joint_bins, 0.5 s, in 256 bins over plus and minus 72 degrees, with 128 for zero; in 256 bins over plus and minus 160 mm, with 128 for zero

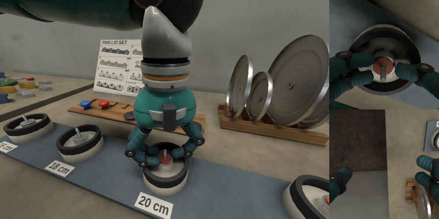R joints 99 115 -61 116 119 -105 -61, 308 -422 339, 0 1 -100, -1 100 1, 80, tips 0 -49 145, 12 48 147, -12 48 147. L joints 85 47 -81 123 -104 82 30, 341 75 42, 1 0 -100, 42 -91 0, 23, tips 0 21 129, 12 -18 130, -12 -19 130. Torso joints 467. Base. Head 18 29. Camera 194 28 234, 83 27 -48, 31 -95 0

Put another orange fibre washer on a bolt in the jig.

128 128 128 128 128 128 128 162 128 128 128 128 128 128 128 128 128 134 135 135 128 140 132 114 47 128 128 128 128 128 128 128 128 128 128 128 128 128 128 128
